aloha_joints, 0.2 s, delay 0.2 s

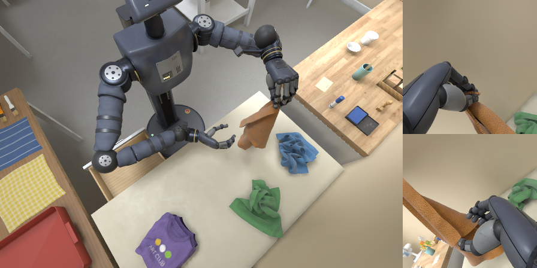R joints 73 43 -102 123 139 43 22, 499 31 1066, 17 98 3, 98 -17 1, 44, tips 15 17 124, 21 76 125, 4 76 125, -13 77 121, -28 79 109. L joints 78 39 -36 116 49 -74 35, 577 120 1311, 61 -27 -74, -67 32 -67, 0, tips 17 -39 125, 22 -51 126, 5 -49 125, -13 -47 121, -27 -49 109. Torso joints 701. Base. Camera 674 -283 1839, -29 25 -92, 63 78 2
[1.360, 0.686, -0.627, 2.024, 0.857, -1.292, 0.615, 0.00, 0.017, -0.039, 0.125, 0.022, -0.051, 0.126, 0.005, -0.049, 0.125, -0.013, -0.047, 0.121, -0.027, -0.049, 0.109, 1.270, 0.759, -1.787, 2.144, 2.429, 0.746, 0.375, 0.45, 0.015, 0.017, 0.124, 0.021, 0.076, 0.125, 0.004, 0.076, 0.125, -0.013, 0.077, 0.121, -0.028, 0.079, 0.109, 0.701, 0.000, 0.000, 0.000]

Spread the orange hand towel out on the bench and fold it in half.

[1.362, 0.686, -0.626, 2.023, 0.859, -1.293, 0.615, 0.00, 0.020, -0.077, 0.104, 0.018, -0.028, 0.115, 0.005, -0.040, 0.120, -0.013, -0.047, 0.121, -0.027, -0.049, 0.109, 1.297, 0.755, -1.813, 2.146, 2.459, 0.741, 0.360, 0.45, 0.015, 0.017, 0.124, 0.021, 0.076, 0.125, 0.004, 0.075, 0.125, -0.013, 0.077, 0.121, -0.028, 0.079, 0.109, 0.701, 0.000, 0.000, 0.000]
